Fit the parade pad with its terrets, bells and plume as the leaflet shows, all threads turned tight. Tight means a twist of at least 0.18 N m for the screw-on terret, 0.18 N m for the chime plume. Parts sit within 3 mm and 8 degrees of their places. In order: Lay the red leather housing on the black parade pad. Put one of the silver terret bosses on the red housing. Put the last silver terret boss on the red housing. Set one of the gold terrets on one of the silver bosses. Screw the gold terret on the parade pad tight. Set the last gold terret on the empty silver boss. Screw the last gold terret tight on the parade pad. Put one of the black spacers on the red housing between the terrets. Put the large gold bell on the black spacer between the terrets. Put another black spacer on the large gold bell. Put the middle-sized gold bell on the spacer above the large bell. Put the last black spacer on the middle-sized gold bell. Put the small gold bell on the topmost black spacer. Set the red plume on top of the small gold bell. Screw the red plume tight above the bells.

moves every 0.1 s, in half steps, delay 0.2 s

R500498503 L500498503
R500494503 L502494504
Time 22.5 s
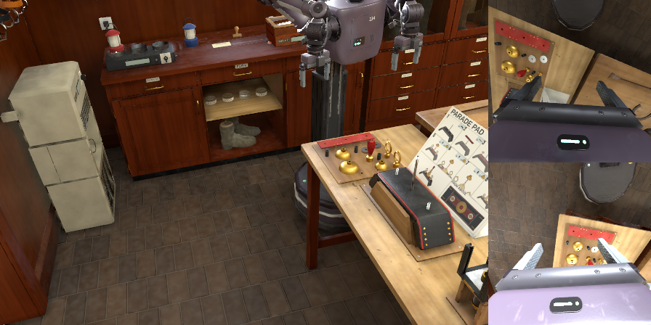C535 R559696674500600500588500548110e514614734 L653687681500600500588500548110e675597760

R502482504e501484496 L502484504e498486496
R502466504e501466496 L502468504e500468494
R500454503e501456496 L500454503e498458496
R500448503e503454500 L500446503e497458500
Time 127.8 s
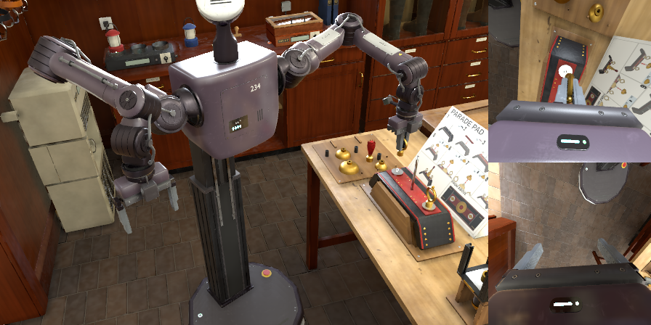C535 R433670441500600500580500559110e380588494 L622718570501600500590499544008e580627627

L496518496
L497510500
L499504501
hold
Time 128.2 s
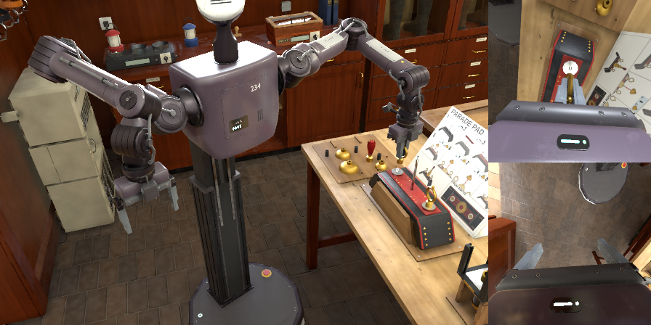C535 R433670441500600500580500559110e380588495 L621723566500600500590500545008e583630624

hold
hold
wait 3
L496502504
L495508509
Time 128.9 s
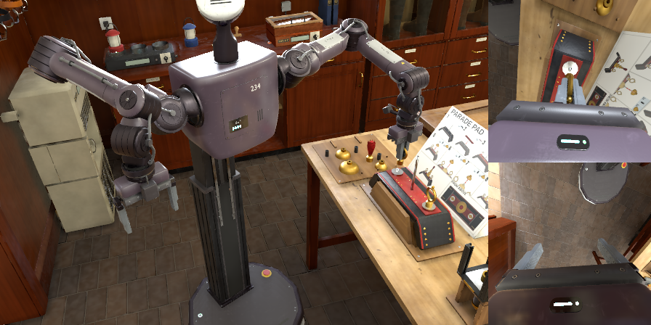C535 R433670441500600500580500559110e380588495 L621723566500600500590500545008e583630624

L493514510
L493518507
L496518504
L497516503
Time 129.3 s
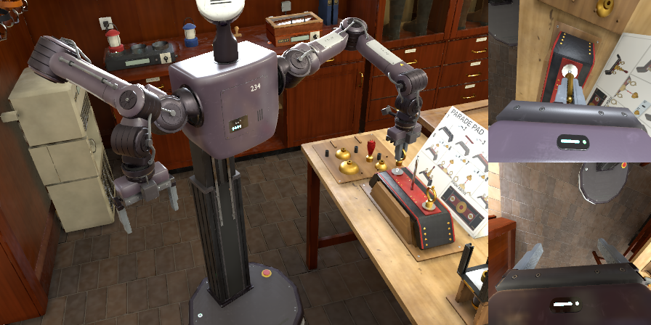C535 R433670441500600500580500559110e380588495 L620726568500600500590500545008e583629624

L497512500
L497510500
L499508501
L499506501
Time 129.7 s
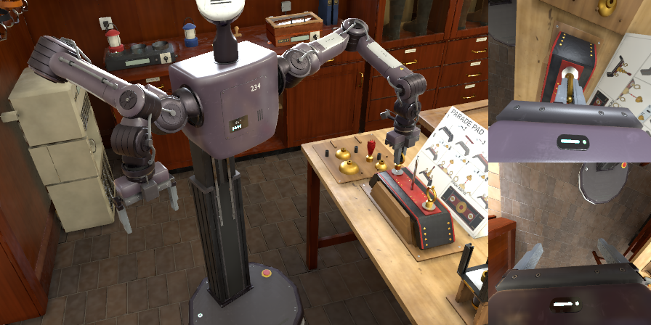C535 R433670441500600500580500559110e380588494 L620730568500600500590500545008e583630624

hold
hold
L497498500
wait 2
L497502500
L497504500
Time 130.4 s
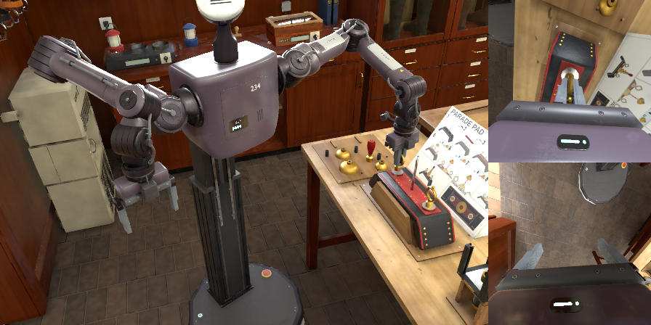C535 R433670441500600500580500559110e380588495 L620731568500600500590500545008e583630623

L499504501
L499504501
hold
L497502500500504500500
